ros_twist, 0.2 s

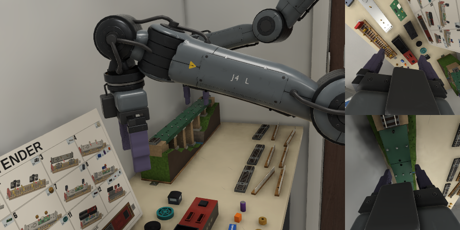R 549 -472 144, 0 0 -100, -99 13 0, 66. L 489 262 265, 0 0 -100, 57 -82 0, 94. Base. Camera 237 782 516, 30 -90 -31, -95 -29 -9

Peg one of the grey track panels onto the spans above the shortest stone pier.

right_twist: {linear: {x: -0.080, y: -0.015, z: 0.075}, angular: {x: 0.00, y: 0.00, z: 0.00}}
right_gripper: {position: 0.043}
left_twist: {linear: {x: 0.000, y: 0.000, z: 0.000}, angular: {x: 0.00, y: 0.00, z: 0.00}}
left_gripper: {position: 0.094}
cmd_vel: {linear: {x: 0.000, y: 0.000}, angular: {z: 0.00}}
